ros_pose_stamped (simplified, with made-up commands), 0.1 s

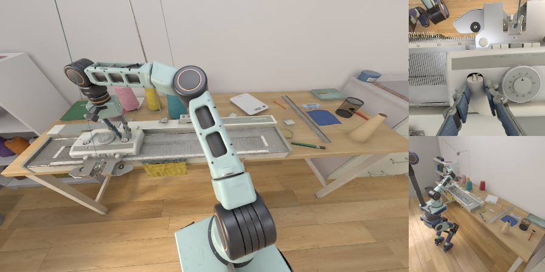R 541 292 75, 0 -2 -100, 9 100 -2, 30. Base. Camera -6 105 526, 64 -25 -72, -36 -93 0
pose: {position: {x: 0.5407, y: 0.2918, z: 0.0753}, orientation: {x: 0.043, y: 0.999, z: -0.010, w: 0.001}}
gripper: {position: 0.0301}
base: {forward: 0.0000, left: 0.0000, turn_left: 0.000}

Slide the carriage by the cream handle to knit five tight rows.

pose: {position: {x: 0.5415, y: 0.2883, z: 0.0773}, orientation: {x: 0.036, y: 0.999, z: -0.003, w: 0.006}}
gripper: {position: 0.0154}
